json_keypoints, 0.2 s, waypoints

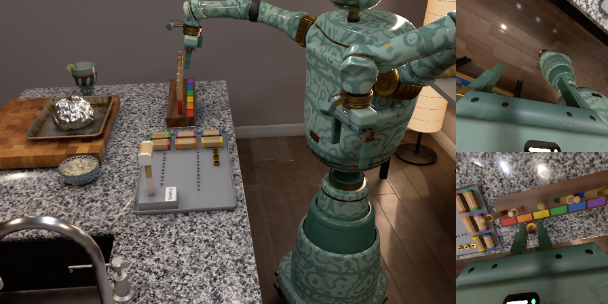R 455 -471 209, 19 -5 -98, -27 -96 0, 20. L 297 402 273, 0 0 -100, 0 -100 0, 110. Base. Camera 870 1189 837, -28 -81 -52, -94 34 -2
{"right": {"points": [431.9, -465.1, 327.1, 460.3, -452.1, 209.5, 449.5, -490.4, 209.4]}, "left": {"points": [297.0, 402.0, 393.0, 296.7, 337.0, 273.0, 296.7, 467.0, 273.0]}, "base": [0.0, 0.0, 0.000]}

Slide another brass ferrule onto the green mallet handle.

{"right": {"points": [428.1, -515.1, 341.7, 453.9, -512.3, 224.1, 448.5, -531.6, 224.2]}, "left": {"points": [297.2, 402.1, 392.9, 296.9, 337.1, 272.9, 296.9, 467.1, 273.0]}, "base": [0.0, -0.1, 0.000]}
